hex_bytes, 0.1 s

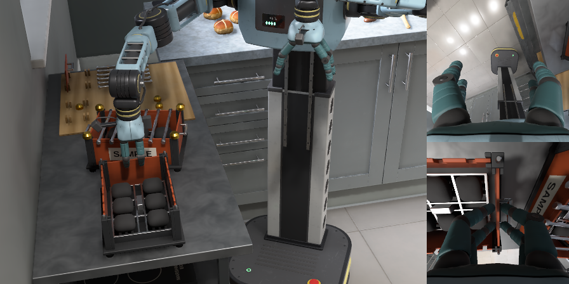R -235 858 1356, -2 100 6, -18 -7 98, 7, tips 19 -12 130, 19 12 131, -19 12 131, -19 -12 131. L 201 664 1438, 0 100 0, -94 0 33, 112, tips 19 66 131, 19 -66 131, -19 -66 131, -19 66 131. Base. Camera 960, -2 51 86, 100 4 0

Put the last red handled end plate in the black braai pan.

800800800800800800E0380080380C80080080080080080080080E80A800800800800800800000800800800800800800800800800800800800800800800
